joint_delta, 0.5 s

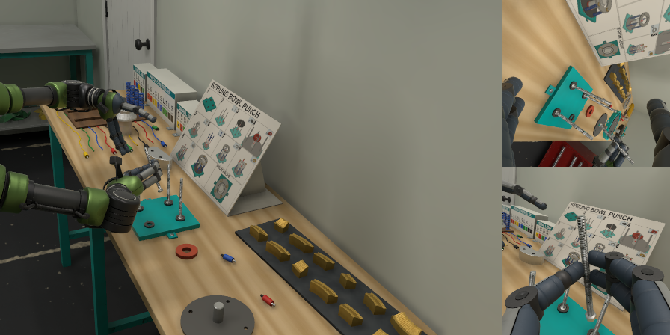R joints 4 -17 86 84 -77 -37, 448 -47 179, 79 61 6, 56 -76 34, 2, tips 0 -10 145, 12 9 146, -12 9 146. L joints 28 -9 90 95 -77 83, 493 195 166, 50 -62 -61, 43 -43 79, 126, tips 0 75 145, 12 -74 147, -12 -74 147. Torso joints 835. Base. Camera 50 -1178 783, 47 76 -44, 87 -49 9

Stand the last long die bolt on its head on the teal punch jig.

R471516326689547482498t500513494i500489495m500488495 B500500500
